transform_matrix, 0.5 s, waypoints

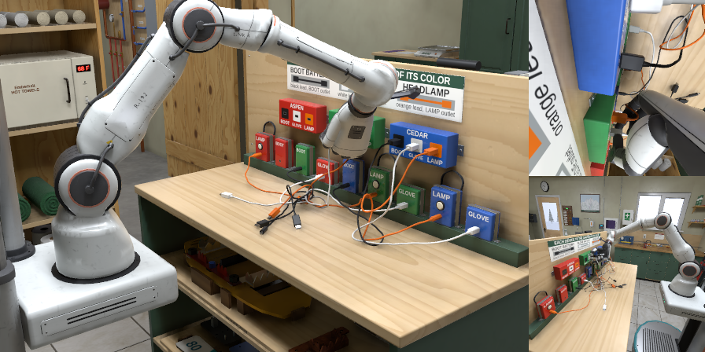R 755 43 206, 44 90 -8, -16 -1 -99, 0, tips 21 54 153, 26 82 157, 9 63 95, -14 59 84, -31 57 77. Base. Camera -312 -1111 570, 55 78 -30, 81 -58 -2
matrix: 0.884 -0.162 0.438 0.755 -0.445 -0.006 0.895 0.043 -0.142 -0.987 -0.078 0.206; gripper: 0.000; thumb: 0.021 0.054 0.153; index: 0.026 0.082 0.157; middle: 0.009 0.063 0.095; ring: -0.014 0.059 0.084; little: -0.031 0.057 0.077
base: 0.000 0.000 0.000

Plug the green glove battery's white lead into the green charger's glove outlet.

matrix: 0.887 -0.157 0.435 0.756 -0.442 -0.008 0.897 0.043 -0.137 -0.988 -0.077 0.207; gripper: 0.011; thumb: 0.025 0.044 0.155; index: 0.024 0.090 0.156; middle: 0.008 0.061 0.106; ring: -0.014 0.057 0.094; little: -0.030 0.056 0.084
